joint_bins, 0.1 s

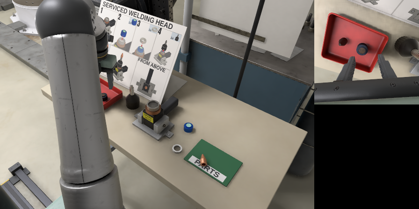R joints -52 30 -5 93 3 57 20, 403 410 82, 0 0 -100, 44 -90 0, 47. Torso joints 410. Camera -49 -219 674, 57 47 -68, 64 -77 0

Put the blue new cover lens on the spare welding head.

133 120 127 132 128 132 122 110 128
